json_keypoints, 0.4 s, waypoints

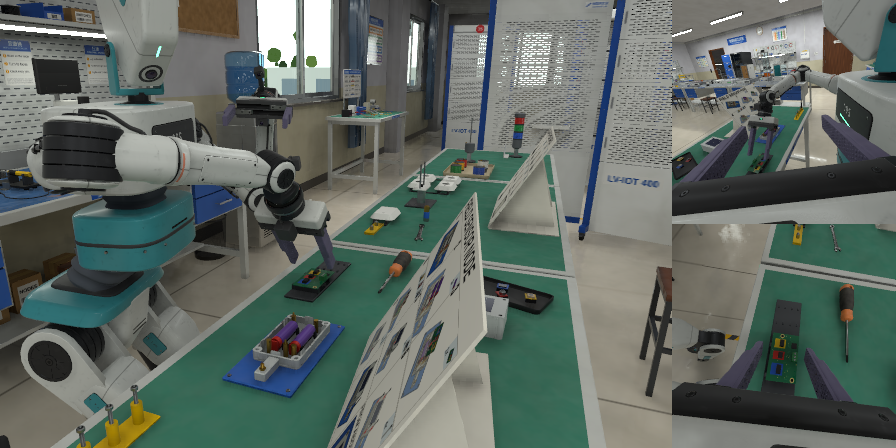R 457 -88 64, 16 57 -81, 97 -26 1, 72. L 288 128 322, 14 -98 -16, -99 -15 4, 128. Base. Camera 615 -1023 427, -11 95 -29, 99 12 1
{"right": {"points": [438.4, -156.3, 161.1, 412.6, -76.3, 63.8, 501.5, -99.9, 64.4]}, "left": {"points": [271.7, 245.1, 340.7, 215.3, 116.9, 324.6, 361.6, 138.6, 318.9]}, "base": [0.0, 0.0, 0.000]}

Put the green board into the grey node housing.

{"right": {"points": [441.5, -151.8, 124.3, 415.8, -71.8, 27.1, 504.7, -95.5, 27.6]}, "left": {"points": [272.0, 245.2, 340.5, 215.5, 117.0, 324.5, 361.8, 138.7, 318.7]}}
